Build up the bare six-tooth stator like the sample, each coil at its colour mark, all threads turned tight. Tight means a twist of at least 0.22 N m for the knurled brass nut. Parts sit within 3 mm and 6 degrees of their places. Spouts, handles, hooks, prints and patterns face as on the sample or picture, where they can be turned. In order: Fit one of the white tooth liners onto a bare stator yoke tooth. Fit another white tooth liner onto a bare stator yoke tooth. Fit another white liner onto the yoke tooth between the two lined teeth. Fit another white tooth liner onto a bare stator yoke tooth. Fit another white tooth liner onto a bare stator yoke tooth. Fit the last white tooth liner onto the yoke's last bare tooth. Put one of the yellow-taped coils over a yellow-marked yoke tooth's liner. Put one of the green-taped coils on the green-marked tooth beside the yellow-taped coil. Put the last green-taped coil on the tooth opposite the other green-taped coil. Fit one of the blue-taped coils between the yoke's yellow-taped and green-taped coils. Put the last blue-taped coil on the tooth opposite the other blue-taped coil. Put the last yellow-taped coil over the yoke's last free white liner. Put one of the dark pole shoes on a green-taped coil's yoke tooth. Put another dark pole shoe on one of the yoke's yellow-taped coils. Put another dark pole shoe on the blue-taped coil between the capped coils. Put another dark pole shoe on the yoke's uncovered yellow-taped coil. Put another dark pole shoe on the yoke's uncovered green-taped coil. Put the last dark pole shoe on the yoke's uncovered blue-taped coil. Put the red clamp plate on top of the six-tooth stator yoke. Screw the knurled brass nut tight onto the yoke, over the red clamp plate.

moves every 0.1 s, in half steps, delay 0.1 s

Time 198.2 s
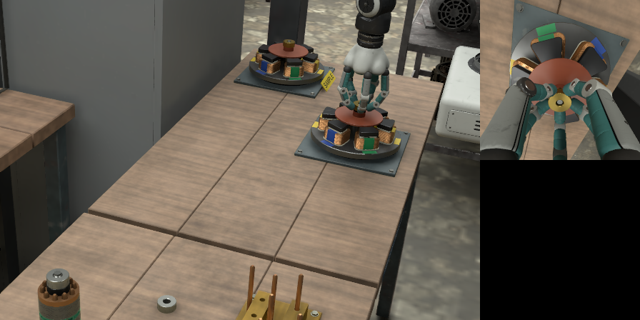C529 R584695673500600500555500417027t500479646i520494646m513517646r487518646l479493646e616540644

R502498501500586500500t500514493
R503498500500600500500
R500498500500602500500
R500498500500604500500
R502498501500604500500
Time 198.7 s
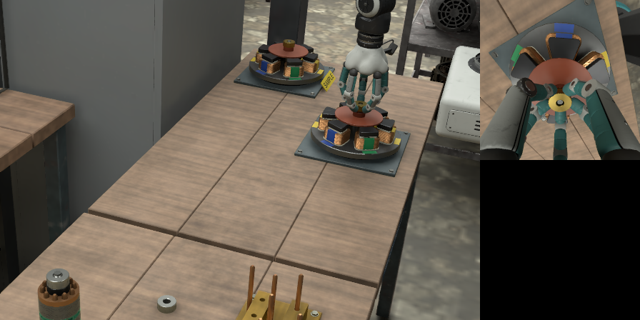C529 R584695673500600500476500403027t500479646i520493646m513517646r488518646l480494646e616540645

R502498501500604500500
R502498501500604500500i480507488r511481488l520505488
R502498501500604500500
R502498501500604500500
R502498501502602501500
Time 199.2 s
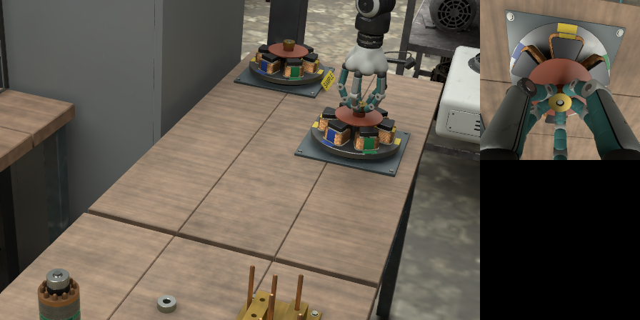C529 R584695673501600500406500467027t500479646i520493646m513517646r488518646l480494646e616540645

R502498501502602501500
R502498501500604500500
R502498501500604500500m486484488l520504489
R502498501500604500500
R502498501500604500500
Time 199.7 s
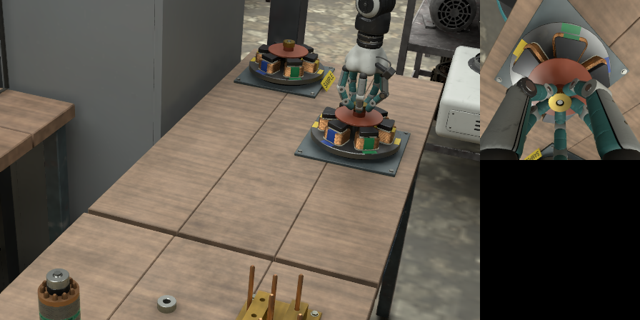C529 R584695673500600500420500560027t500479646i520493646m513517646r488518646l480493646e616540645

R502498501500604500500
R502498501502602501500
R502498501502602501500
R502498501500604500500
R503498503500604500500
